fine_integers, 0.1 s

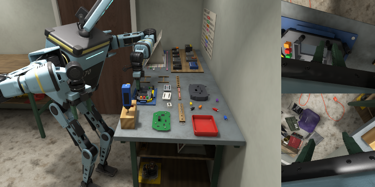R 352 -376 144, 1 0 -100, 17 99 0, 70. L 371 145 55, -1 0 -100, -34 94 0, 20. Base. Camera 988 -999 650, -42 79 -44, 89 44 -4
35233,-37599,14411,2663,31249,55,7000,37146,14491,5510,5435,-30883,29,2038,0,0,0

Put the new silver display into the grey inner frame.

35198,-37573,14433,2664,31248,55,7000,38339,15708,7885,7772,-30377,19,2038,-7,-9,1
